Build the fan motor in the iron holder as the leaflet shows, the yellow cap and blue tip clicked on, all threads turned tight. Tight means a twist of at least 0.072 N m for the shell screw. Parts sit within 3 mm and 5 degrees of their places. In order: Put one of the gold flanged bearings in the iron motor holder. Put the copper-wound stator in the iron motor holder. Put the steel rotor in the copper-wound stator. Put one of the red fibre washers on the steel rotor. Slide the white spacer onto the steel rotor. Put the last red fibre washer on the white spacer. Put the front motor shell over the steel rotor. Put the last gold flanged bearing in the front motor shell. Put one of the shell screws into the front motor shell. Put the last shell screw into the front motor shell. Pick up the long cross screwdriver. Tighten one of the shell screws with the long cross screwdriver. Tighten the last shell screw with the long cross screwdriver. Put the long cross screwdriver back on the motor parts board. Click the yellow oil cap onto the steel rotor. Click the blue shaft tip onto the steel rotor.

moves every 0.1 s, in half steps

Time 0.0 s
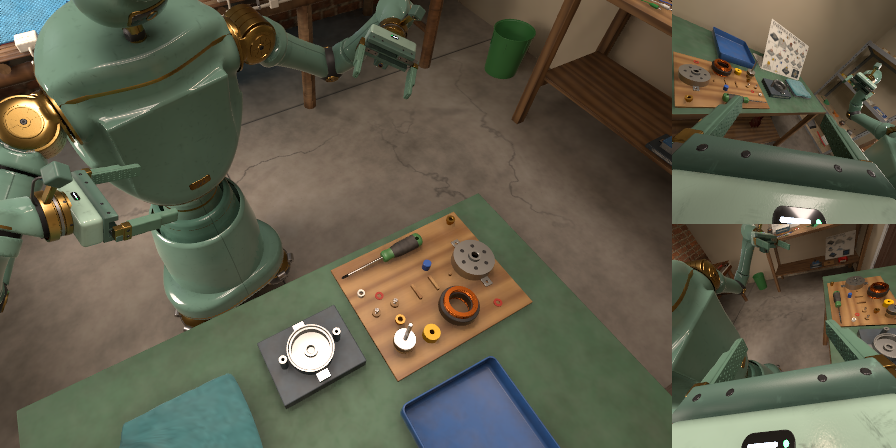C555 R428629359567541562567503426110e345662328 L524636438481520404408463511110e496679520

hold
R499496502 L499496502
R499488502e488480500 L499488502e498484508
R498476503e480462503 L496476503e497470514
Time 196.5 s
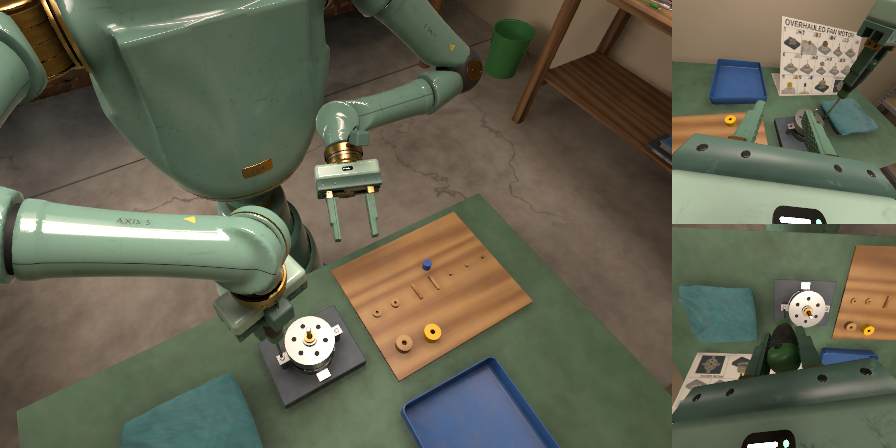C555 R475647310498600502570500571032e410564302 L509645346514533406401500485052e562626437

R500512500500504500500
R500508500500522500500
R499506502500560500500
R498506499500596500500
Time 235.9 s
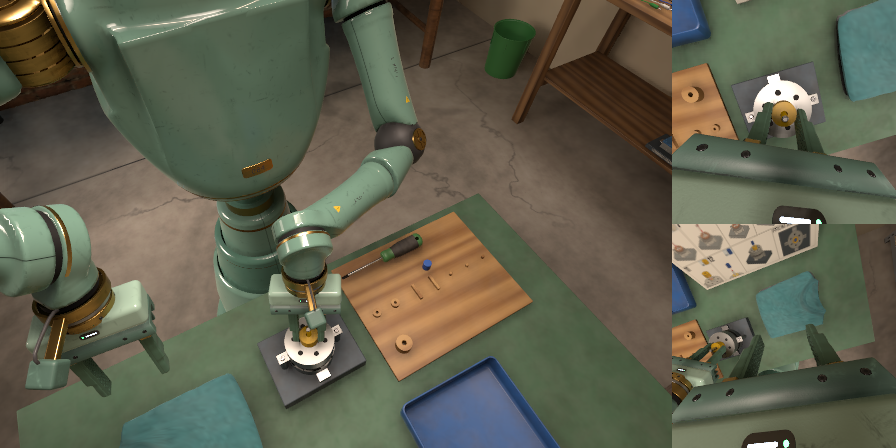C555 R437633287511596473408500460059e359577311 L488675315500595469400500499032e529633391

L502518501
L502518501
hold
hold
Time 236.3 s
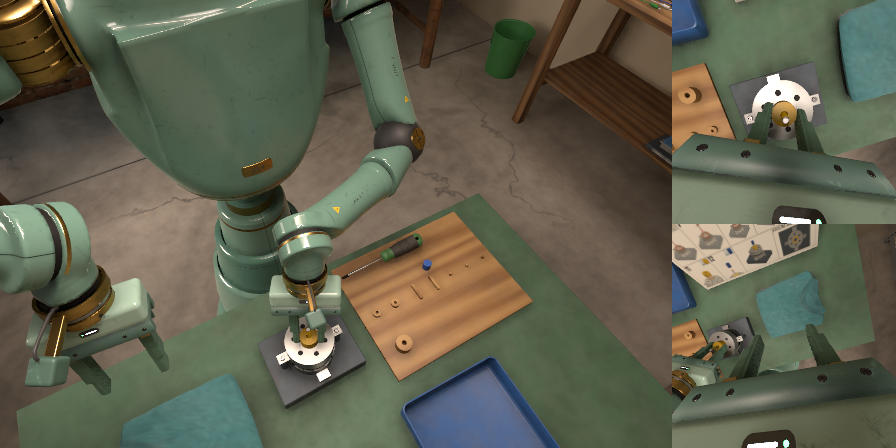C555 R437633288512596473408500460059e359577311 L488676315500595467400500499032e529633391

L502512501503500499500
L502508501
L500502500
L500498500
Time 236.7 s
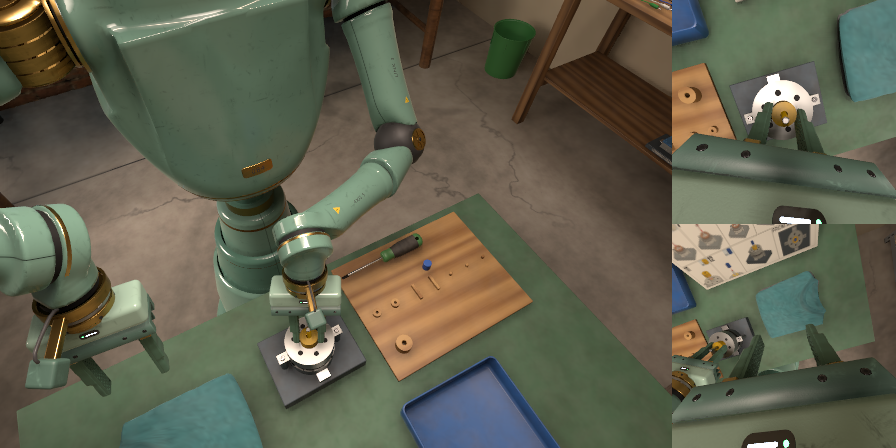C555 R437633287511596473408500460059e359577311 L488676315500595468400500499032e529633391

L500496500
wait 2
L500498500
L500500500500500500511
hold
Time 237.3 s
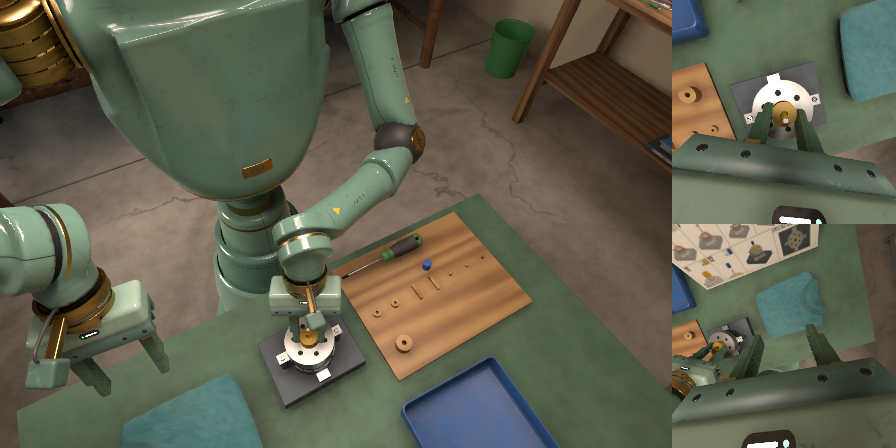C555 R437633287511596473408500460059e359577311 L488676315500595468400500499040e529633391

hold
hold
L501496503
L501486503
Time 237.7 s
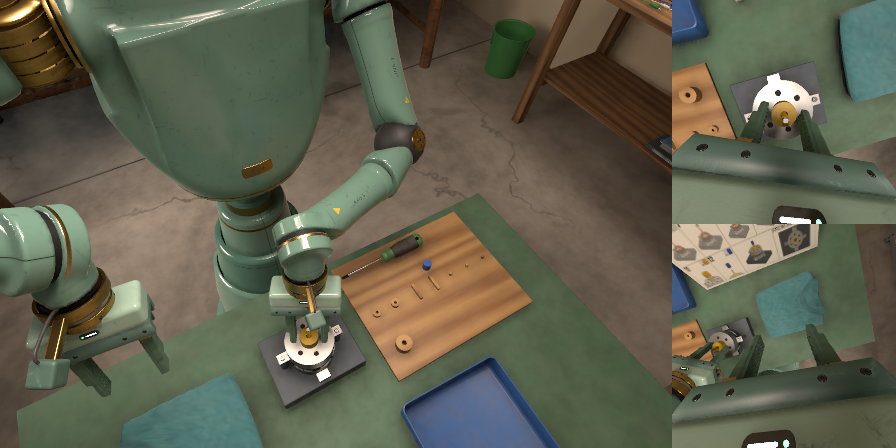C555 R437633287511596473408500460059e359577311 L488676315500595468400500499043e529633391

L500470500
L500446500
L500430500
L508432507
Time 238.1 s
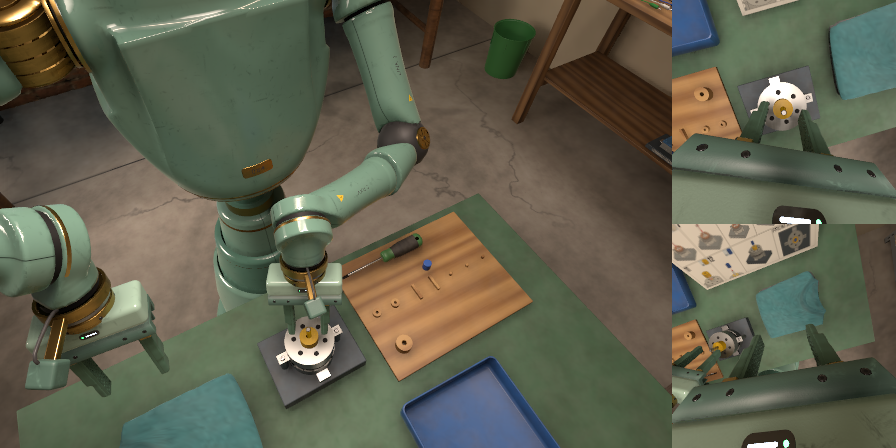C555 R437633287511596473408500460059e359577311 L488666315500595468400500499043e530631389

L516448513501496498500
L532476525503492499500
L548500538502490501500e531512535
L568518554502486501500e545520559
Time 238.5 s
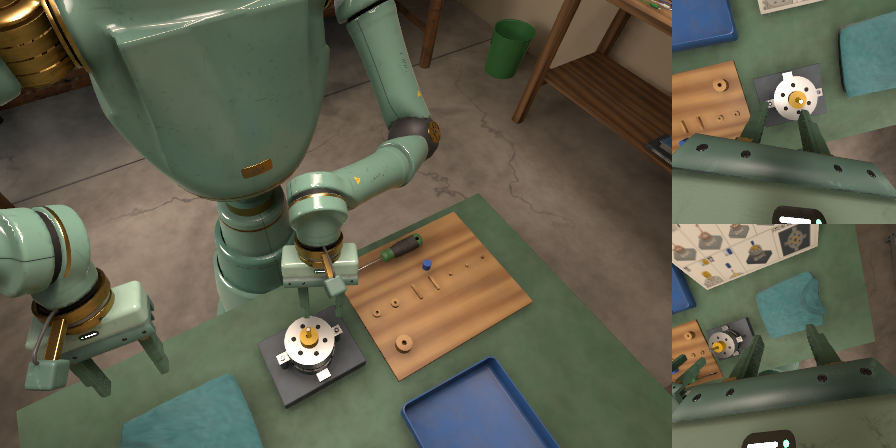C555 R437633287512596473408500460059e359577311 L496660321502595469400499493043e535631392

L585526565503482499497e557518575
L596530574503480499500e563512588
L601532577503480499500e563504597
L604534581503478499500e562498603
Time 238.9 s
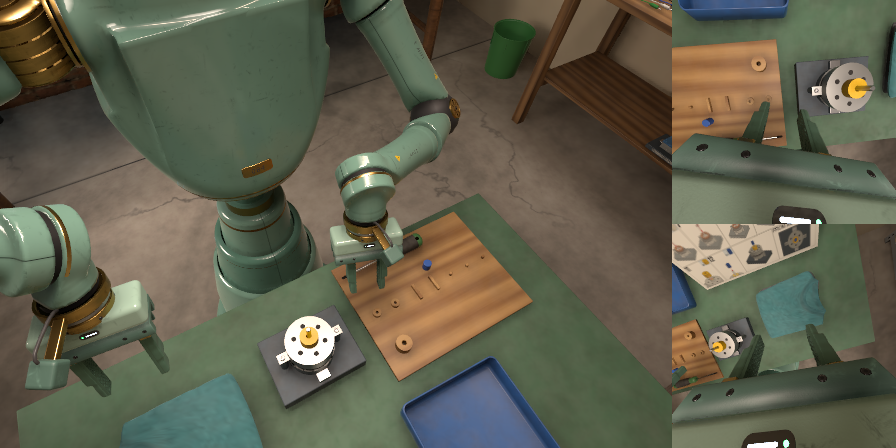C555 R437633287512596473408500460059e359577311 L514666334506595470402500481040e548633410

L604534581503478499500e557490603
L602532580502480501500e553482603
L599532578502480501500e547474601
L589534570503482499500e536470588
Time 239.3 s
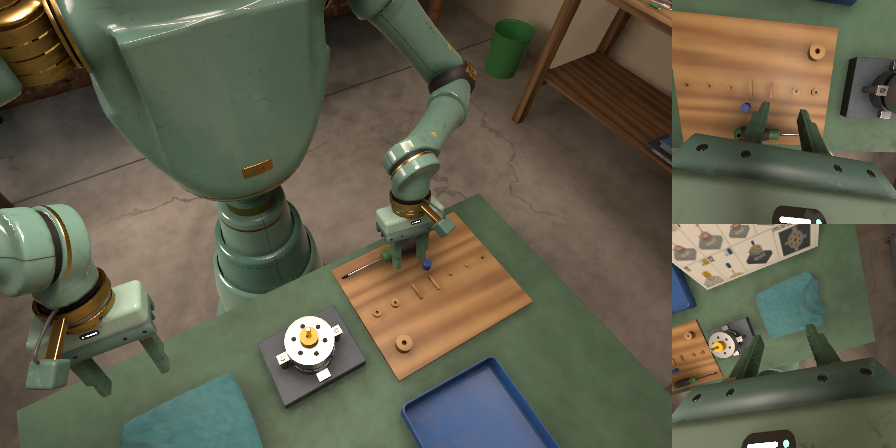C555 R437633287512596473408500460059e359577311 L538674353510596473407500464040e559630432

L578538562503484499500e525472574
L560546549503488499500e514480558
L546550537e505490544
L529544523500498500500
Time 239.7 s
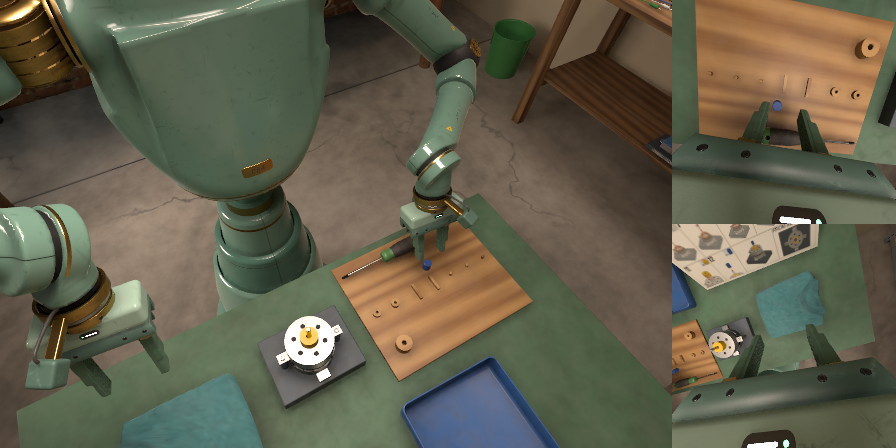C555 R437633287512596473408500460059e359577311 L550684362512596475409500458040e562625445

L516532513500498500500
L506518506
hold
hold
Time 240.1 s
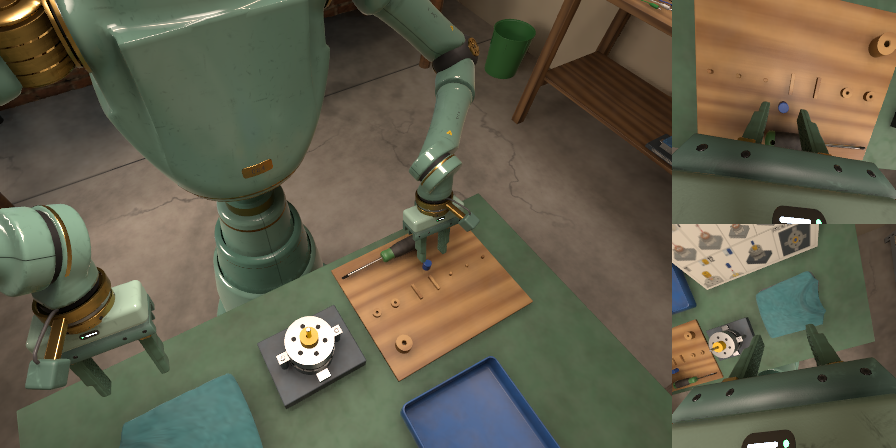C555 R437633287511596473408500460059e359577311 L551687363512596475409500457040e562626447

hold
L500512500
L498526499
L498540499
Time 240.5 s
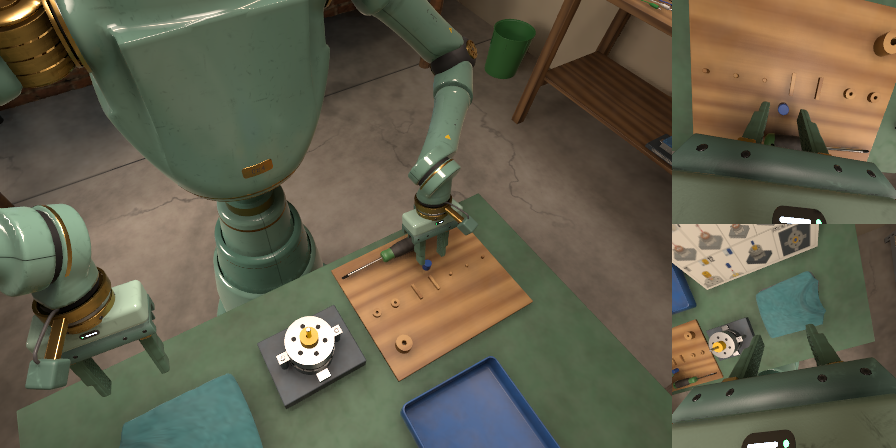C555 R437633287511596473408500460059e359577311 L551690363512596475410500457040e561627447

L498546499
L500536500
L500520500
L497508501
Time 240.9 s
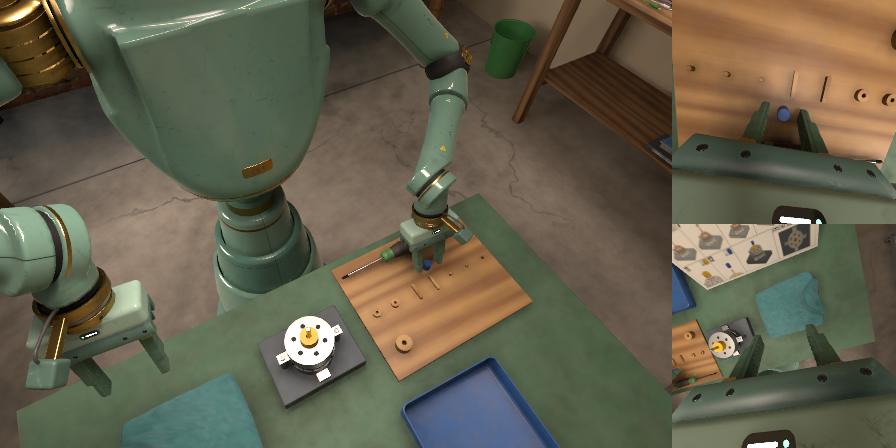C555 R437633287511596473408500460059e359577311 L551697363512596475410500457040e559629446

hold
L500500500
L502500501500500500460
hold
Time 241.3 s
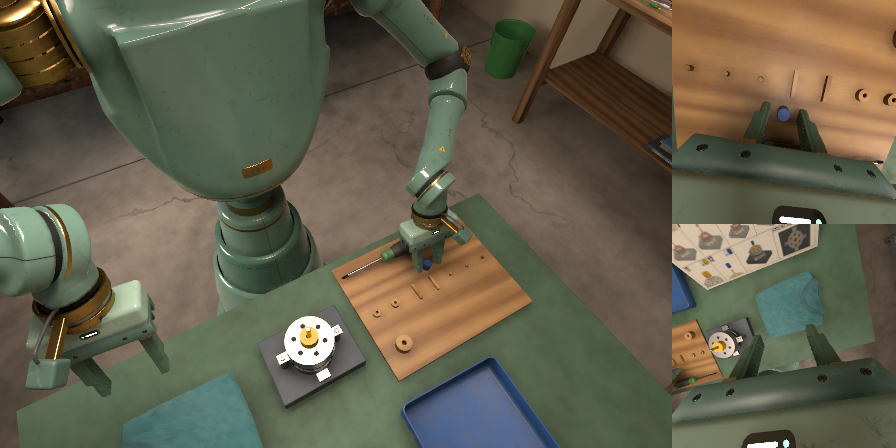C555 R437633287511596473408500460059e359577311 L551698363512596475410500457022e559629446

hold
hold
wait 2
L500486500
L500468500
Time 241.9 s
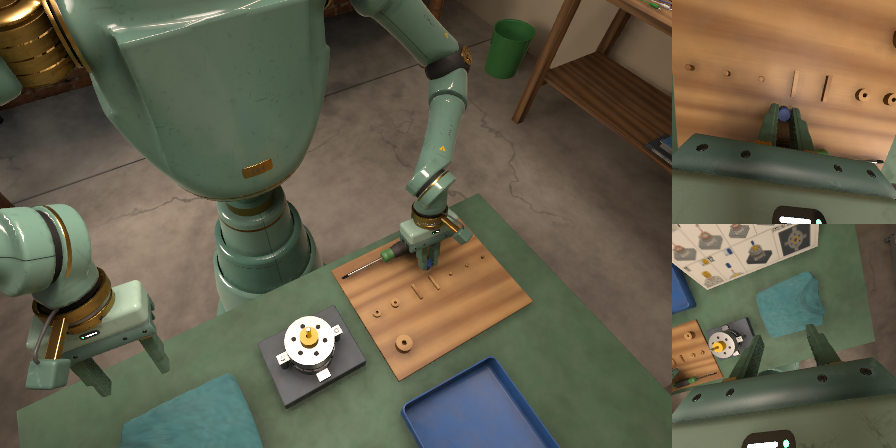C555 R437633287511596473408500460059e359577311 L551697363512596475410500457016e559629446

L498442499
L495422497
L483412489502504501500
L468414475502506501500
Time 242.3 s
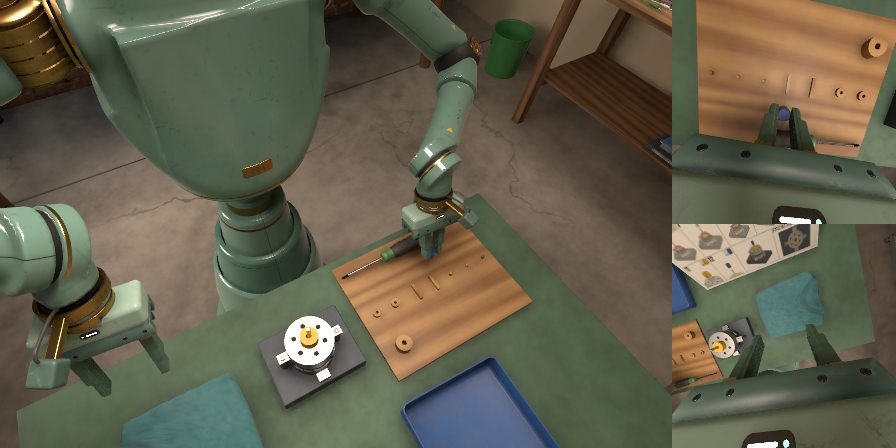C555 R437633287511596473408500460059e359577311 L549682362512596474409500458016e563625445

L448430462500510500500
L430446450500514500500e481524432
L413460438500518500500e467532415
L404468430500520500500e459530402
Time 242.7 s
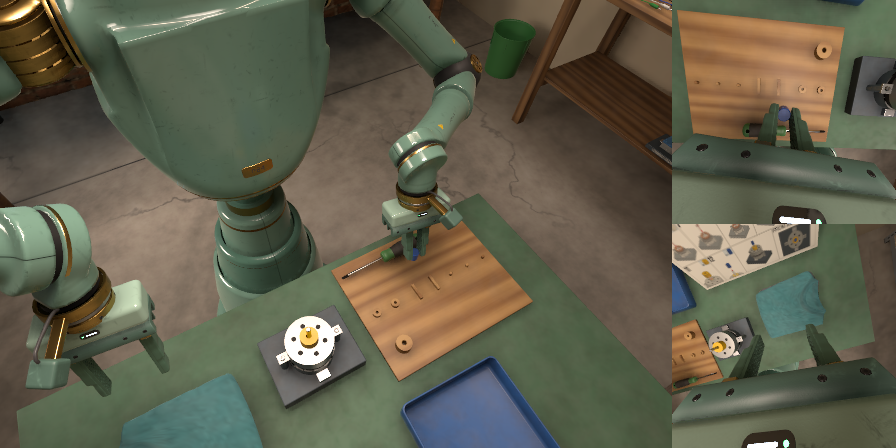C555 R437633287511596473408500460059e359576311 L538671354510596474406500466016e560628431

L398470428500522500500e453524396
L397470427499522502500e448516396
L395470426499522502500e444508395
L397470427500522500500e439500400
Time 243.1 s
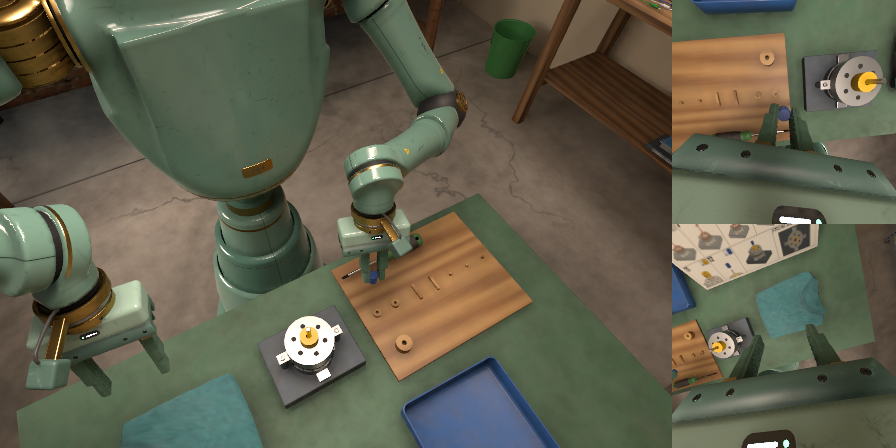C555 R437633287511596473408500460059e359577311 L514664336505596473402500483016e550632409

L404472433498520499500e438492410
L416476442497516501500e442490427
L425484449499514502500e446492440
L434494454499512502500
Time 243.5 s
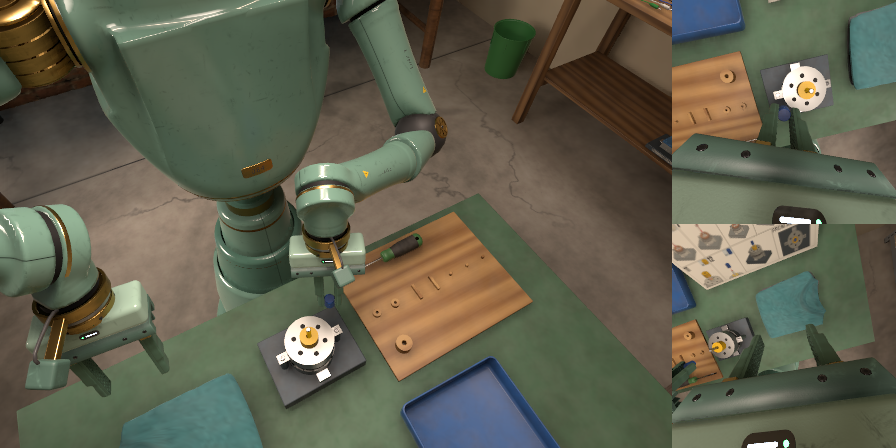C555 R437633287511596473408500460059e359577311 L497659324502596472400500494016e537630392

L452504467497508501500
L469512481
L488510493
L497504498500500500500
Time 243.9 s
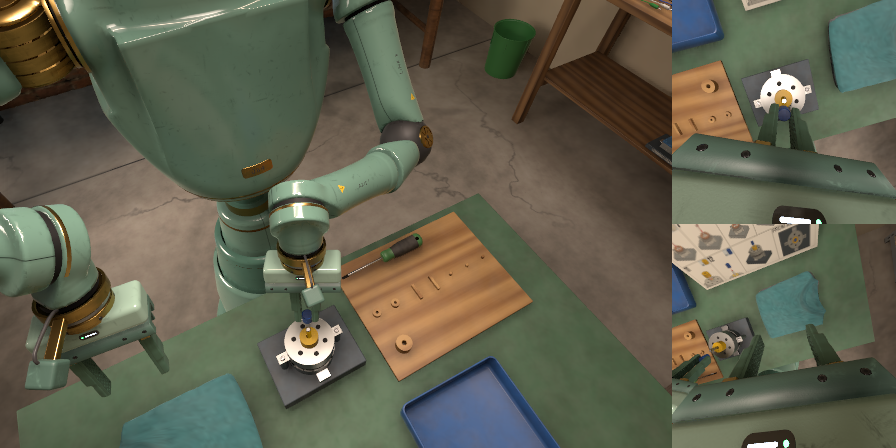C555 R437633287511596473408500460059e359577311 L488661318500596472400500499016e531629388

hold
hold
L502500492
L503504483
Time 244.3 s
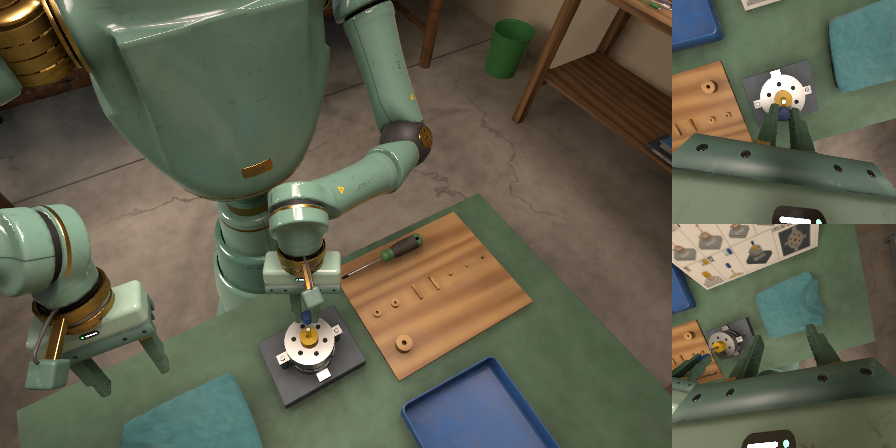C555 R437633287511596473408500460059e359577311 L488661317500596472400500499016e531629387

L503510483
L502514488
L500514496
L500514500
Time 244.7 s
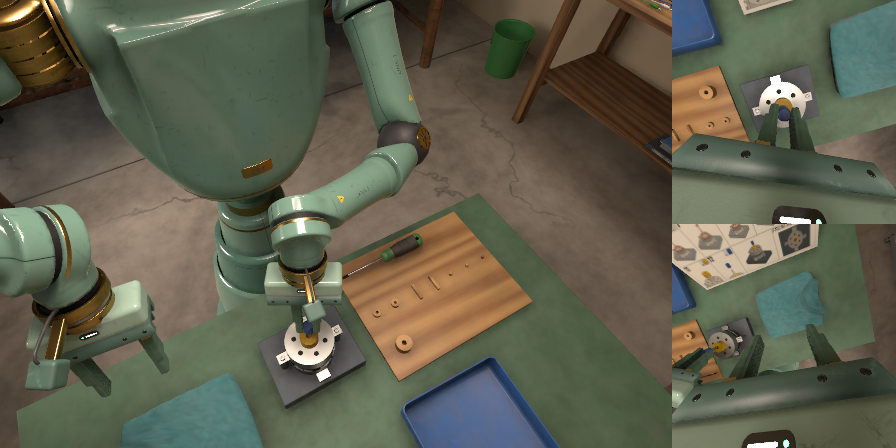C555 R437633287511596473408500460059e359577311 L488664314500596472400500499016e530629386

L500516500
L502518501
L500518500
L502518501
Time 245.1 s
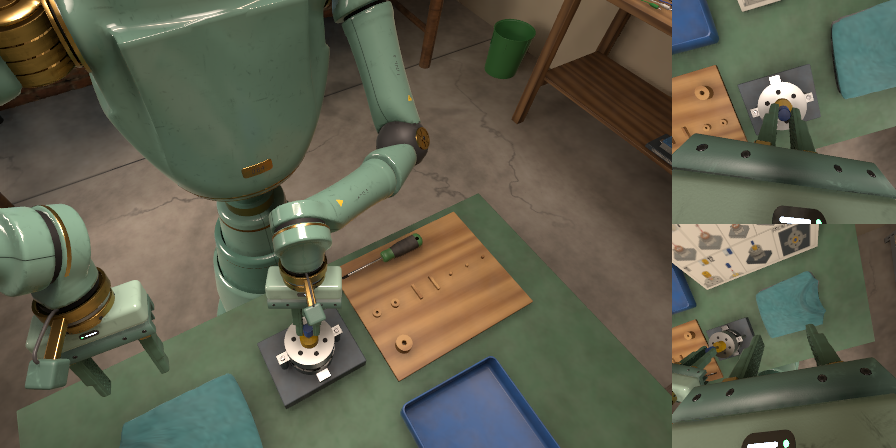C555 R437633287512596473408500460059e359577311 L488666314500596472400500499016e529630387

R500500500 L501518503
L502516501
L502512501
L502506501
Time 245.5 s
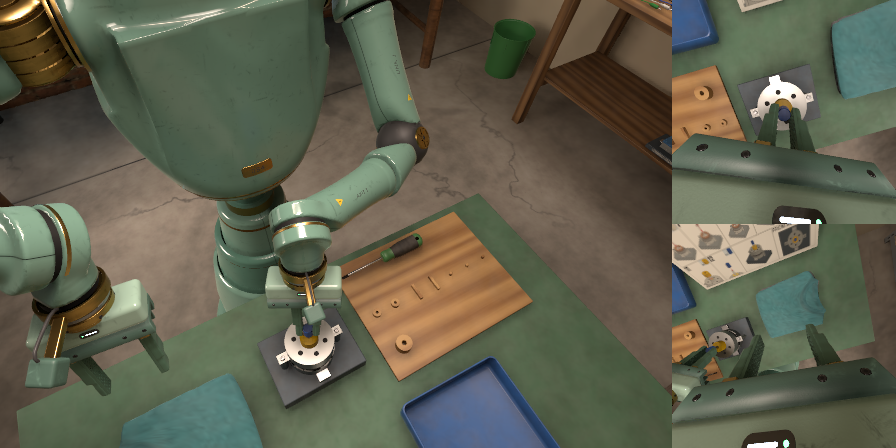C555 R437633288512596473408500460059e359577311 L488667314500596471400500499016e529630387

L502500501
L502496501
hold
hold
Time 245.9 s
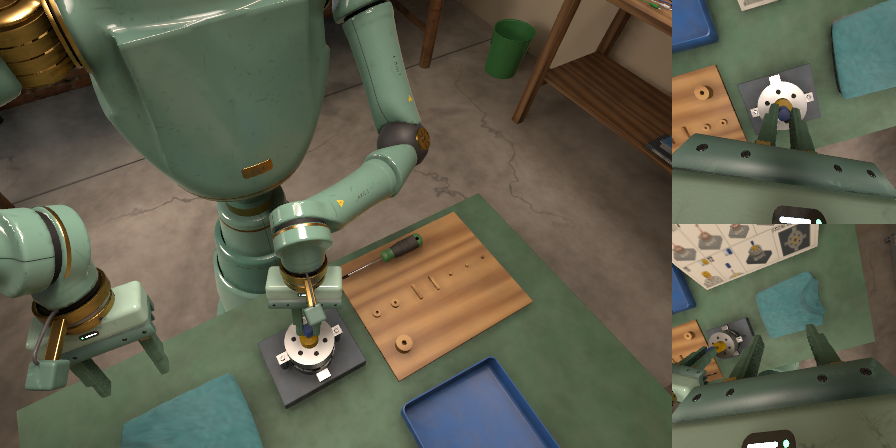C555 R437633287511596473408500460059e359577311 L488667314500596472400500499016e530630387

hold
hold
hold
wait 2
L500500500500500500516
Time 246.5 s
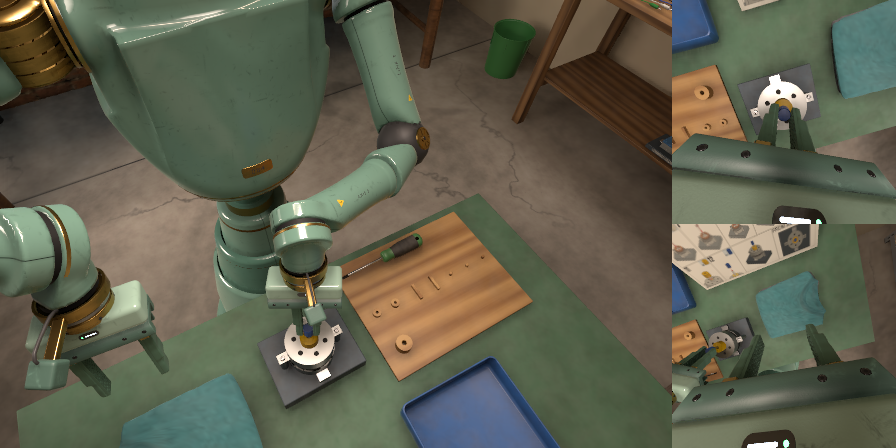C555 R437633287511596473408500460059e359577311 L488666314500596472400500499019e530630387

hold
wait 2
L499498502
L501488503
L501474503
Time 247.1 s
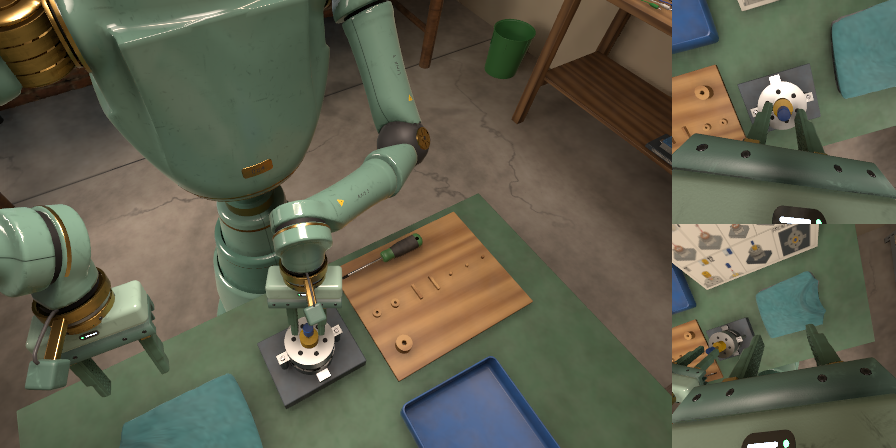C555 R437633287511596473408500460059e359577311 L488666314500596472400500499032e530629387

L502454501e499490490
L504440505500500500503
L511440517498498499500
L523450533498496499506
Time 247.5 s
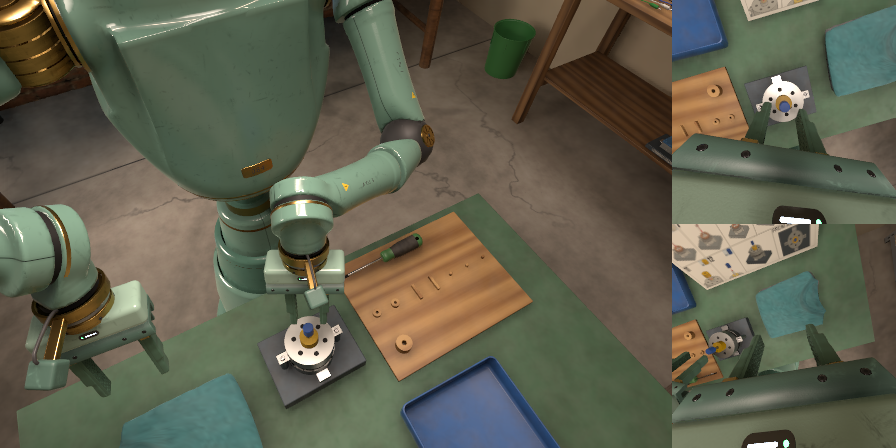C555 R437633287512596473408500460059e359577311 L489656315500596472400500499035e531627385

L536464550498494499500
L545474564498494499508
L554476580497492501500
L562474590497490501506e577494563
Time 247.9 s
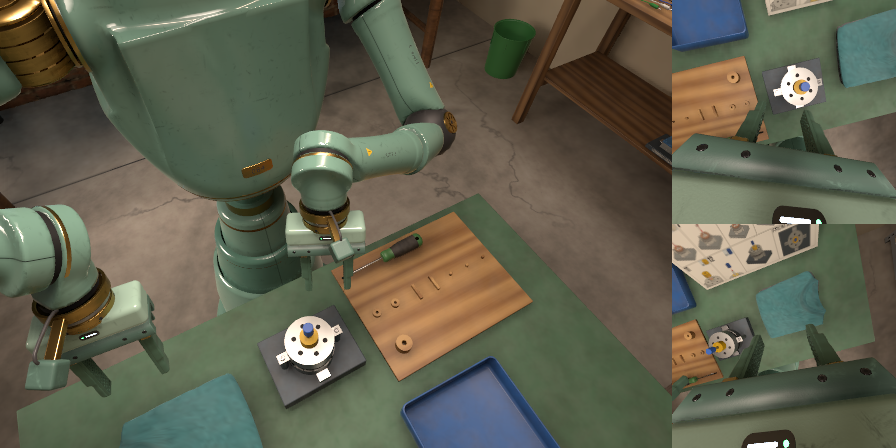C555 R437633287512596473408500460059e359577311 L498648329502595469400500494050e543626393

L562478590498490499500e572490568
L556482581498492499504
L550490571498494499500
L543500563500496500500
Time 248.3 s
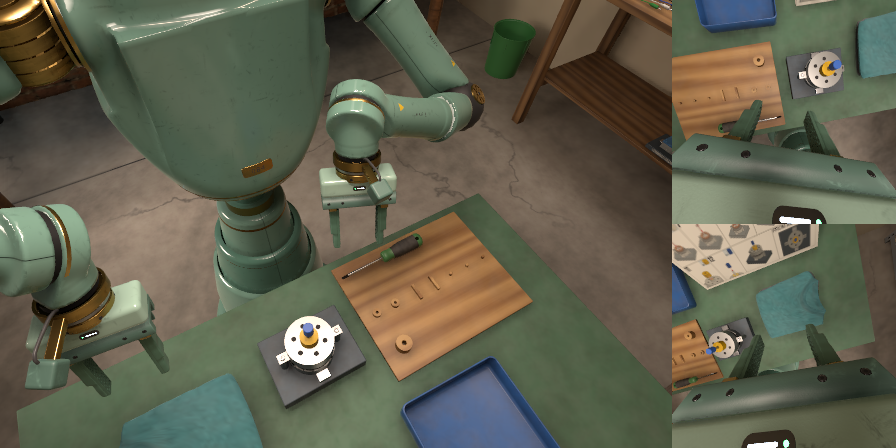C555 R437633287512596473408500460059e359577311 L510644346504594466401500488060e557624407

L531508547
L519512531502498501500
L510510515
hold
